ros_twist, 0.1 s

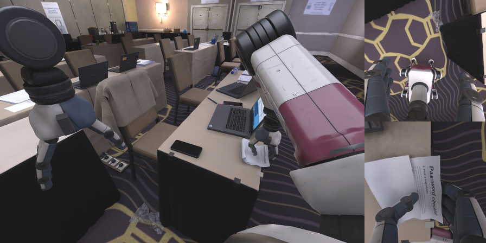R 387 -631 20, -2 -1 -100, -88 -47 2, 26, tips 0 -22 144, 23 21 146, 0 21 146, -23 22 146. L 531 -22 269, 0 0 -100, 0 -100 0, 126, tips 0 76 145, 23 -74 147, 0 -74 147, -23 -74 147. Camera 218 -53 520, 67 -50 -55, -60 -80 0

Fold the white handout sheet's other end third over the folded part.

right_twist: {linear: {x: -0.003, y: 0.003, z: 0.014}, angular: {x: 0.30, y: -0.56, z: 0.01}}
right_gripper: {position: 0.026}
right_thumb: {thumb_x: 0.000, thumb_y: 0.000, thumb_z: 0.000}
right_index: {index_x: 0.000, index_y: 0.000, index_z: 0.000}
right_middle: {middle_x: 0.000, middle_y: 0.000, middle_z: 0.000}
right_ring: {ring_x: 0.000, ring_y: 0.000, ring_z: 0.000}
left_twist: {linear: {x: 0.000, y: 0.001, z: 0.000}, angular: {x: 0.00, y: 0.00, z: 0.00}}
left_gripper: {position: 0.126}
left_thumb: {thumb_x: 0.000, thumb_y: 0.000, thumb_z: 0.000}
left_index: {index_x: 0.000, index_y: 0.000, index_z: 0.000}
left_middle: {middle_x: 0.000, middle_y: 0.000, middle_z: 0.000}
left_ring: {ring_x: 0.000, ring_y: 0.000, ring_z: 0.000}
